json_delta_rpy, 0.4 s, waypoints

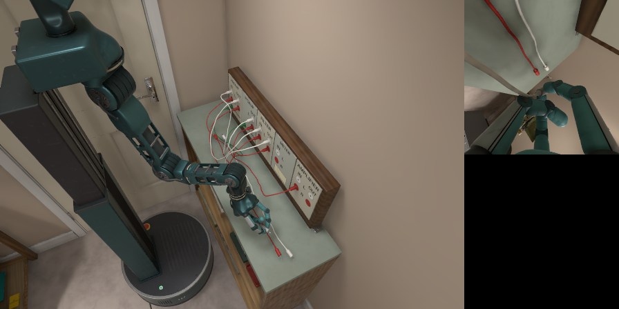R 405 -367 931, 37 -69 -63, 38 -51 78, 21, tips 0 29 107, 11 6 150, -13 7 152. Base. Camera 151 -727 1864, 23 59 -77, 92 -39 -2

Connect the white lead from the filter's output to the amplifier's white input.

{"arm": {"position": {"x": 43.7, "y": 19.5, "z": 53.0}, "rotation": {"roll": -3.3, "pitch": 5.9, "yaw": 24.5}, "grip": 0.04, "thumb": {"thumb_x": 0.0, "thumb_y": 0.1, "thumb_z": -0.1}, "index": {"index_x": -15.7, "index_y": -8.8, "index_z": -10.5}, "middle": {"middle_x": 17.3, "middle_y": -10.0, "middle_z": -10.4}}, "base": {"forward": 0.1, "left": 0.0, "turn_left": 0.0}}
